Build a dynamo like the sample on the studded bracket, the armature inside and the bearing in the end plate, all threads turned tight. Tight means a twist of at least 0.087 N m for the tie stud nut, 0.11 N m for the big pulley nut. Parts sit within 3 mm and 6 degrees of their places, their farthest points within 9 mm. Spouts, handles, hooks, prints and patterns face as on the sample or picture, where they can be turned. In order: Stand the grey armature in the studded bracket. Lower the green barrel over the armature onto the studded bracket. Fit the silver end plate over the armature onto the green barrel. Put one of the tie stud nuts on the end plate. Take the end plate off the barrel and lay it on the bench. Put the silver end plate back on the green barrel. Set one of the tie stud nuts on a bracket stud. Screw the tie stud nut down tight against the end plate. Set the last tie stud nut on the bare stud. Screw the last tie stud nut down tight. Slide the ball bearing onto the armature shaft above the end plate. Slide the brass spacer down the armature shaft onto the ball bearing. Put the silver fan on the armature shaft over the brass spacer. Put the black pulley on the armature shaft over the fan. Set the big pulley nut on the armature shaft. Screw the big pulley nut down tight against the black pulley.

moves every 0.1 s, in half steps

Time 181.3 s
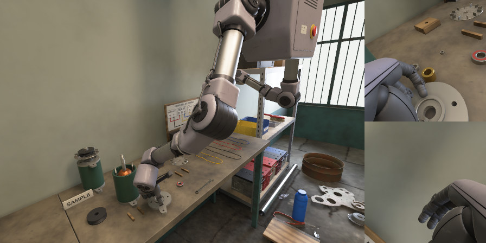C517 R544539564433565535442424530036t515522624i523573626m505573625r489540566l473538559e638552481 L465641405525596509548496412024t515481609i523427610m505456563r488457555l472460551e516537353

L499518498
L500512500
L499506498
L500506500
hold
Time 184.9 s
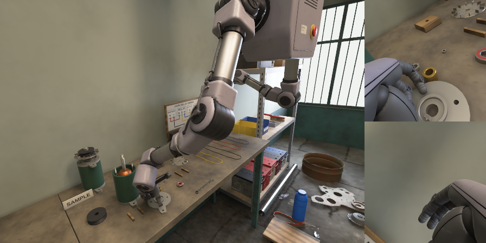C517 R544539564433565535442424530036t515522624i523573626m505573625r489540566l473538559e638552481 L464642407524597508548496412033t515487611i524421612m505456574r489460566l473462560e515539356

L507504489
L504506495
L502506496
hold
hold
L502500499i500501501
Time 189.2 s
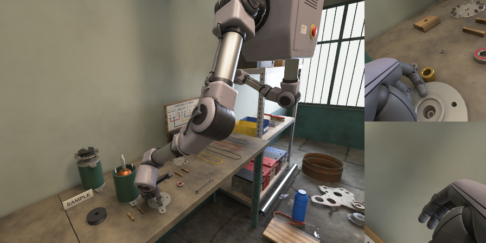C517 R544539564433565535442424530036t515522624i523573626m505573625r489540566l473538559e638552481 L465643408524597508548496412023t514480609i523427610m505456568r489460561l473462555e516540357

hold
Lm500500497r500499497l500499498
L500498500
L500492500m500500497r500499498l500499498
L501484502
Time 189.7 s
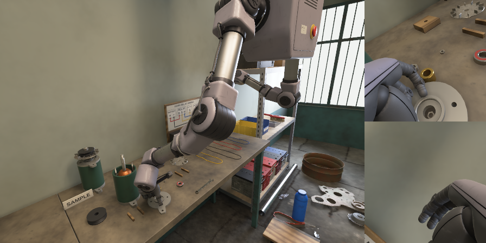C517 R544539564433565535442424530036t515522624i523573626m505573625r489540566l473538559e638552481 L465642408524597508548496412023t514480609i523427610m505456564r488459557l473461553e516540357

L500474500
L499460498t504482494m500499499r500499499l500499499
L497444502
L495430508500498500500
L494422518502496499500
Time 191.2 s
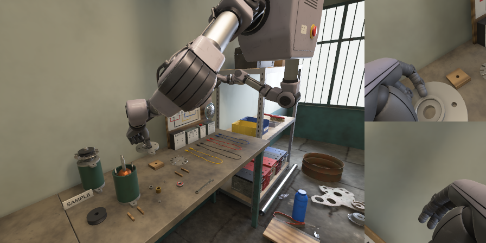C517 R544539564433565535442424530036t515522624i523573626m505573625r489540566l473538559e638552481 L453586426522597512561496421024t514480609i523427610m505455563r488458556l472460551e500513336

L432486480500490500500
L427496472502490499500
L423498469500490500500
L427498472500490500500
L438498474500492500500
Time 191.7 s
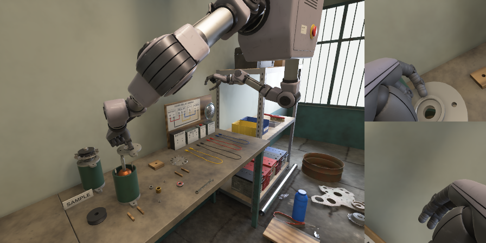C517 R544539564433565535442424530036t515522624i523573626m505573625r489540566l473538559e638552481 L434585420522597514568496427024t514480609i523427610m505455563r488458556l472460551e491506338

L451498481500494500500
L466498486498496501500
L481500493t505482493r500499500l500500499
hold
L497498499
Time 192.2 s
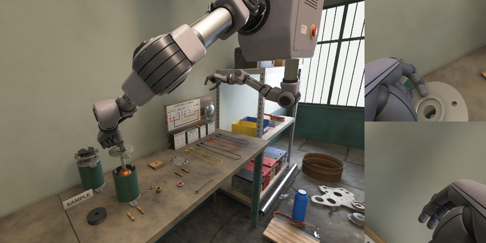C517 R544539564433565535442424530036t515522624i523573626m505573625r489540566l473538559e638552481 L428585417521597514570495428024t515480609i523427610m505455563r488457556l472460551e488505339

hold
hold
L500506500
L500512500
L500520500500498500500
L500524500499498503500
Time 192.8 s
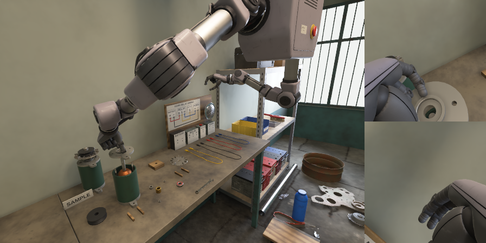C517 R544539564433565535442424530036t515522624i523573626m505573625r489540566l473538559e638552481 L428587417521597514570495429024t515480609i523427610m505455563r488457556l472460550e490509340

L500528500
L500530500
L498528501
L498528501
L499528498
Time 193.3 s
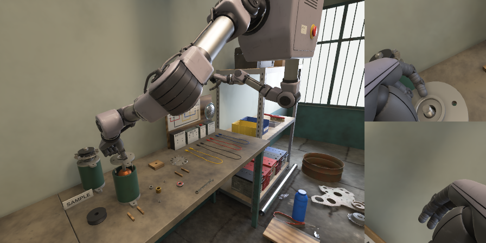C517 R544539564433565535442424530036t515522624i523573626m505573625r489540566l473538559e638552481 L428595417520597514570496429024t515480609i523426610m505455563r488457556l472460550e494518345

L500528500
L500522500
L500514500
L499506498
hold
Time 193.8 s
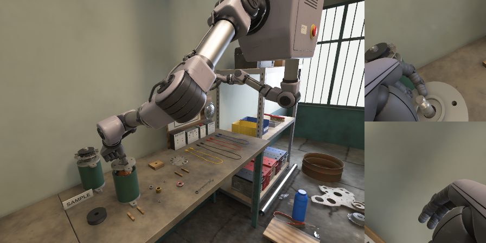C517 R544539564433565535442424530036t515522624i523573626m505573625r489540566l473538559e638552481 L428600417520597514570496429024t515480609i523427610m505455563r488457556l472460550e496523347

hold
hold
L500500500
hold
hold
L497500499500502500500
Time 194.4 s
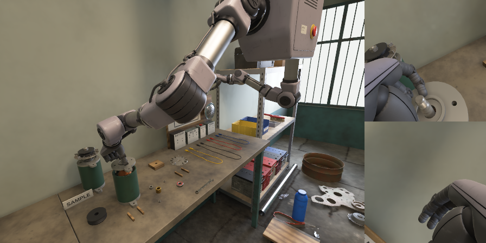C517 R544539564433565535442424530036t515522624i523573626m505573625r489540566l473538559e638552481 L428600417520597514570496429024t515480609i523426610m505455563r488457556l472460550e496523348

hold
L498502501500502500500
hold
L500500500
hold
hold
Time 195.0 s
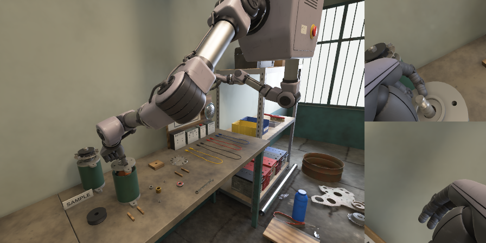C517 R544539564433565535442424530036t515522624i523573626m505573625r489540566l473538559e638552481 L428601417520597514569496428024t515480609i523426610m505455563r488457556l472460550e496523348

hold
L499500498
hold
L499500498500502500500
L500502500
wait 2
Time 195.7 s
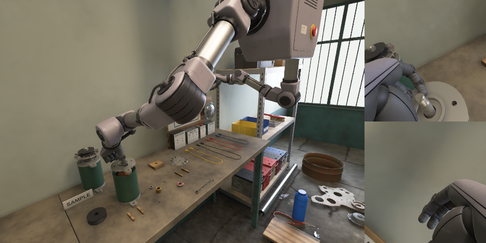C517 R544539564433565535442424530036t515522624i523573626m505573625r489540566l473538559e638552481 L428601417520597514569496427024t515480609i523426610m505455563r488457556l472460550e496523348

L498500501
hold
hold
L500500500
hold
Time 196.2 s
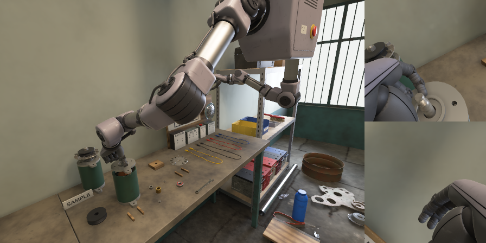C517 R544539564433565535442424530036t515522624i523573626m505573625r489540566l473538559e638552481 L428602417520597513569496427024t515480609i523426610m505455563r488457556l472460550e496524349

L500502500
hold
hold
hold
L500502500
L500506500
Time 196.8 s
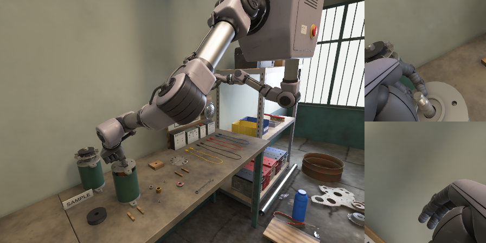C517 R544539564433565535442424530036t515522624i523573626m505573625r489540566l473538559e638552481 L428603417520597514569496427024t515480609i523426610m505455563r488457556l472460550e497524349

L500512500
L497516499
L499518498
L500518500
L500514500
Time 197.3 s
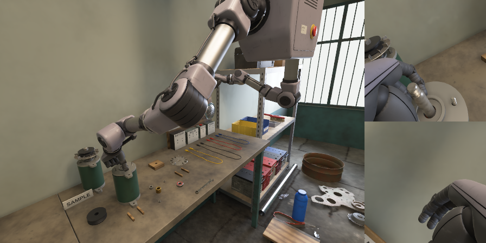C517 R544539564433565535442424530036t515522624i523573626m505573625r489540566l473538559e638552481 L428607417520597514569496427024t515480609i523426610m505455563r488457556l472460550e498527352

L498508501
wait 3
L502502499t502491497i499509497
Lt500500501i500501500
Lt500501500i500499500
hold
Lt500502500i500498500
Lt500502500i500498500
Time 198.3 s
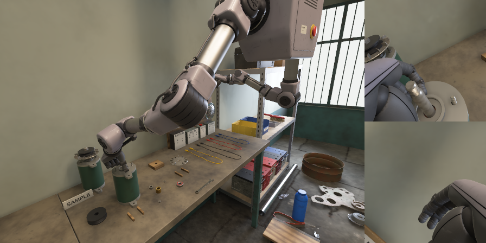C517 R544539564433565535442424530036t515522624i523573626m505573625r489540566l473538559e638552481 L428608417520597514569496427026t515481609i523425610m505455563r488457556l472460550e498528353

Lt500505502i500494502m500500501
Lm500501505r500502504l500501504
Lt500503501i500497502m500500506r500503506l501502506
Lm500500506r500503507l501502507
Lm500500506r500501506
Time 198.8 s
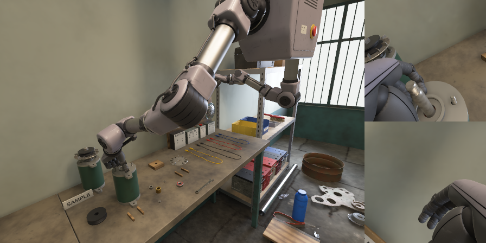C517 R544539564433565535442424530036t515522624i523573626m505573625r489540566l473538559e638552481 L428608417520597514569496427032t515486611i524421612m505456570r489460563l473462557e498528353

Lm500501505l500500503
Li500499500
L500500500r500500501l500500501
hold
L500496500
L498486501
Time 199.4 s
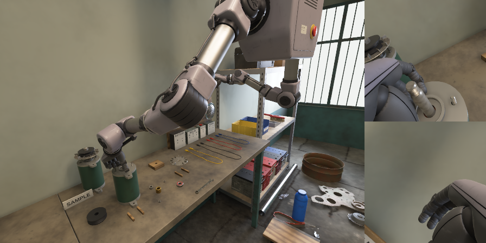C517 R544539564433565535442424530036t515522624i523573626m505573625r489540566l473538559e638552481 L428607417520597514569496427032t515486611i524420612m505457574r489460566l473462559e498528353

L498472501
L500450500i500501500
L500424500
L510412505498496501500t500497498i499504498
L525416518497492502500t500493498i499507498
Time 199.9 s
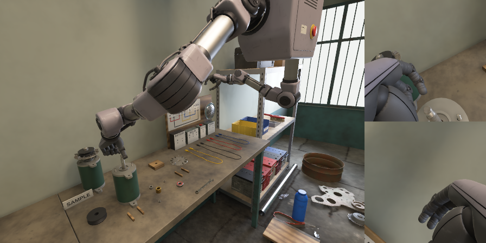C517 R543539564432565535443424530036t515522624i523573626m505573625r489540566l473538559e638552481 L429591418519597513570496429029t515484610i524423611m505457574r489460566l473462559e494516343

L555436532497486502500t500491498i499509498
L579460541495480503500t500490499i499510499
L597486537493474504500t500490500i499505500
L601508521494472506500i499505500
L591532499492470507500t500501500i500501500
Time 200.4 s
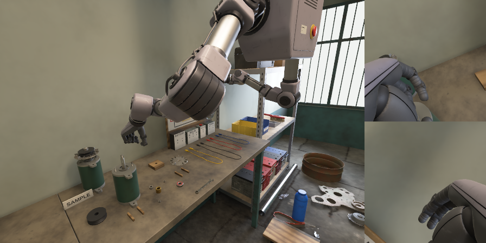C517 R544539564433565535442424530036t515522624i523573626m505573625r489540566l473538559e638552481 L450585425512599511583496444010t515471609i523434610m505457574r489460566l473462559e505519337

L573558477491470505500t501501498i500507497m500500498r500500499l500500499
L554582465491470505500t500505500i500502500m500500501r500500501l500500501
L539606456490468506500t500499500i500501501m500500501l500500501
L527618456491468508500t500499500i500500501m500500501r500500501
L522622456491470508500t501491497i500506497m500500498r500500498l500500498
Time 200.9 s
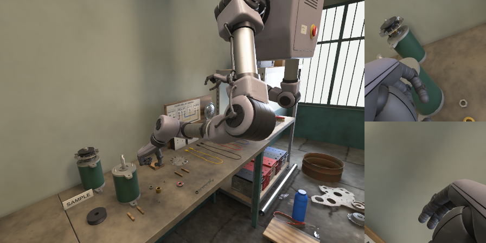C517 R544539564433565535442424530036t515522624i523573626m505573625r489540566l473538559e638552481 L461609415504600505595497470010t516472608i522438609m505457574r489460567l473462560e535537347

L522614459491472508500t500499500i500500501m500499500r500500499l500500499
L518600464491476505500t499499501i500498501m500500501
L514578473493480504500m500500501r500500501l500500501
L509552480496486505500t500500501
L505526490
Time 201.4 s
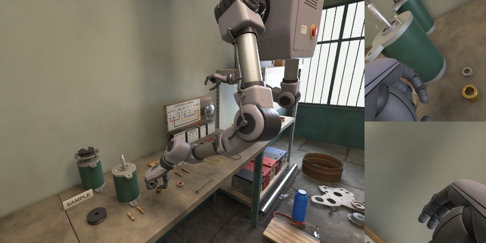C517 R544539564433565535442424530036t515522624i523573626m505573625r489540566l473538559e638552481 L465629407500600500599500487008t515470609i522437610m505456574r489460566l473462560e545544358

L501510495
L499502498
hold
hold
L500512500499498498500
L500526500499496498500
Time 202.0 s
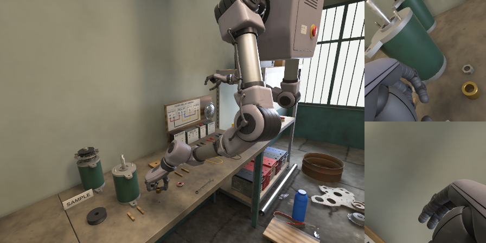C517 R544539564433565535442424530036t515522624i523573626m505573625r489540566l473538559e638552481 L465631407500600500599500488008t516470609i522437610m505456574r489460566l473462560e545544359

L500548500500494500500
L500560500500492500500
L501558502
L501548502
L500530500
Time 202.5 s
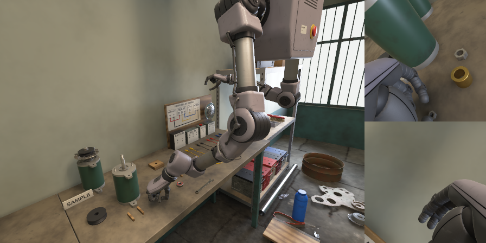C517 R544539564433565535442424530036t515522624i523573626m505573625r489540566l473538559e638552481 L465644407500600500600499492008t516470609i522437610m505456574r489460566l473462560e543548367

L499516498
hold
hold
L500500500
Lt500496500i500503500
Lt500495500i500505500
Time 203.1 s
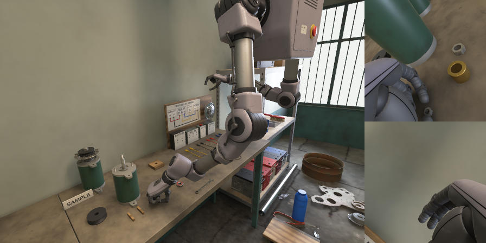C517 R544539564433565535442424530036t515522624i523573626m505573625r489540566l473538559e638552481 L465646407500600500600500492007t516469609i522438610m505456574r489460566l473462560e542549368

Lt500495500
Li500505500
Lt500498500i500505500
Lt500498500i500505500
Lt500501499i500501499
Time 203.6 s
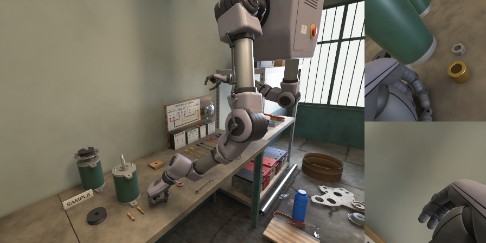C517 R544539564433565535442424530036t515522624i523573626m505573625r489540566l473538559e638552481 L465646407500600500600500492000t515465609i522445610m505456574r489460566l473462560e542549368

Lt501498498i500502498m500500499r500500499l500500499
Lt501496497i500503497m500500497r500500497l500500497
hold
Lm500500497r500500497l500500497
Lt500496499i500504499m500500497r500500497l500500498
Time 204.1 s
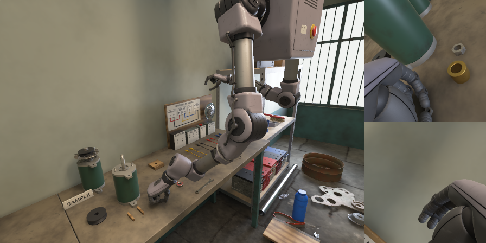C517 R544539564433565535442424530036t515522624i523573626m505573625r489540566l473538559e638552481 L465646407500600500600500492000t516464608i522445609m505456571r489460563l473462556e542549368

Lm500500497r500500497l500500498
Lm500500497r500500497l500500498
hold
L500500500m500500497r500499498l500499498
L500498500
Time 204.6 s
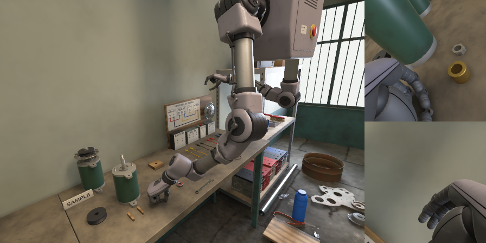C517 R544539564433565535442424530036t515522624i523573626m505573625r489540566l473538559e638552481 L465646407500600500600500492000t515464608i522445610m505456567r489460559l473462554e542548368

L500490500
L499478498m500499499r500499499l500499499
L492458498500502500500
L484436496500504500500
L471414494499506498500
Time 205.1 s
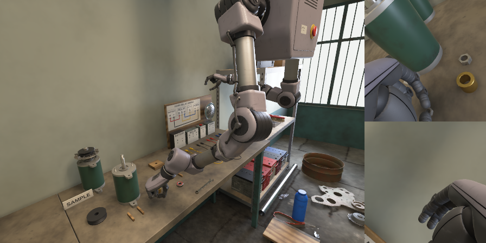C517 R544539564433565535442424530036t515522624i523573626m505573625r489540566l473538559e638552481 L463637407500600500600500491000t515464608i522445610m505455565r488458557l472461552e543546363

L463400492498510497500
L453390491498514497500
L447384490496514498500
L443386490496516498500
L438396493498518497500
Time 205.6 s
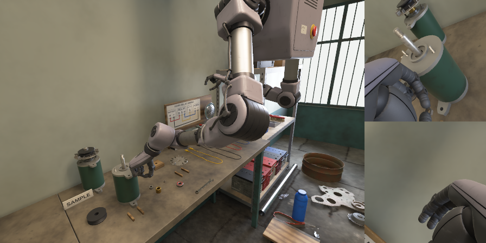C517 R544539564432565535442424530036t515522624i523573626m505573625r489540566l473538559e638552481 L451609404502600497598497480000t515464608i522445610m505455565r488458557l472461552e529535345

L428416497499526498500
L417440501501534497500
L408470511502542499500
L405498517503546501500
L416516523505546501500
